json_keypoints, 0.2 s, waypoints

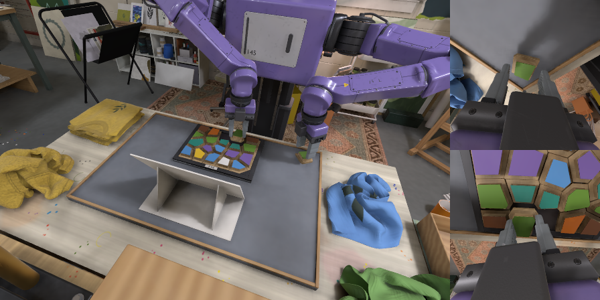R 320 -27 67, 0 0 -100, 33 -94 0, 35. L 302 208 62, -8 10 -99, -78 -62 0, 51. Base. Camera 930 149 552, -70 -25 -67, -37 93 4
{"right": {"points": [320.1, -27.6, 187.0, 311.2, -1.4, 67.0, 329.5, -53.6, 67.0]}, "left": {"points": [311.6, 195.9, 181.1, 274.4, 185.8, 62.1, 329.7, 229.9, 62.1]}, "base": [0.0, 0.0, 0.000]}

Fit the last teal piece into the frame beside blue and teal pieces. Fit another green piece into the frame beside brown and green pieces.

{"right": {"points": [320.8, -28.0, 173.9, 312.8, -2.2, 54.1, 329.8, -51.8, 53.7]}, "left": {"points": [310.1, 197.2, 172.1, 273.9, 186.7, 52.8, 329.1, 230.9, 53.1]}, "base": [-0.1, 0.0, 0.000]}
